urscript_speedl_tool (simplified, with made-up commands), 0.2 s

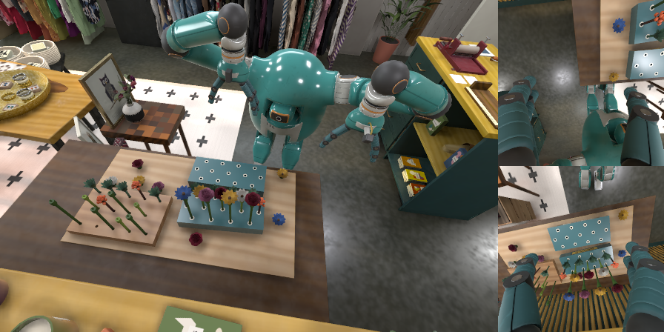R -27 454 596, 0 100 0, 96 0 -28, 126, tips 0 -75 146, 12 74 147, -12 74 147. L 322 499 459, 0 100 0, -96 0 27, 126, tips 0 75 145, 12 -74 147, -12 -74 147. Base. Camera 823, 4 79 61, 100 -5 0

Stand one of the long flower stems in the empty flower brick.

right: speedl(in_tool([0.000, 0.000, 0.000, 0.00, 0.00, 0.00]), a=5)
right: rq_move(0)
right: set_thumb([0.000, 0.000, 0.000])
right: set_index([0.000, 0.000, 0.000])
right: set_middle([0.000, 0.000, 0.000])
left: speedl(in_tool([0.000, 0.000, 0.000, 0.00, 0.00, 0.00]), a=5)
left: rq_move(0)
left: set_thumb([0.000, 0.000, 0.000])
left: set_index([0.000, 0.000, 0.000])
left: set_middle([0.000, 0.000, 0.000])
set_base([0.025, -0.125, 0.17])
